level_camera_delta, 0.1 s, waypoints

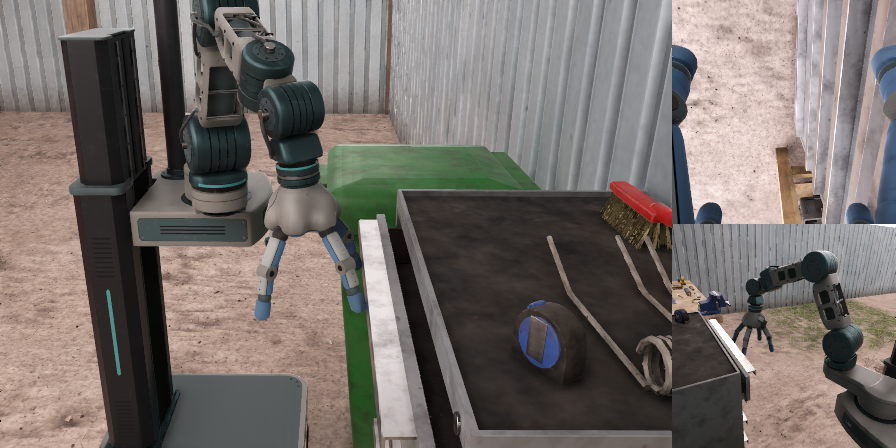R -33 428 856, 10 100 0, 71 -7 -71, 160, tips 0 -94 157, 94 0 157, 0 94 157, -94 0 157. Camera 1339, 0 36 93, 100 -1 0

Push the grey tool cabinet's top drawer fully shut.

R531500500500498500500t500500499i504500498m500503499r501500500
